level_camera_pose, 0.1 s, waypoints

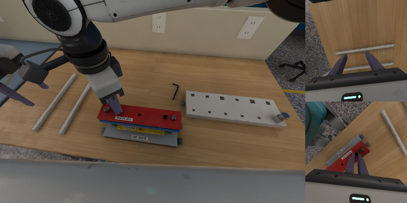R -113 313 187, 0 100 0, -56 0 83, 12. L -449 361 276, 0 100 0, 14 0 99, 73. Camera 449, 0 83 56, 100 0 0
R472578297500600500444500583012 L388590319500600500514500599073

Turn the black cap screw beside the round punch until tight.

R472579296500600500510500600008 L388590319501600500514500599073
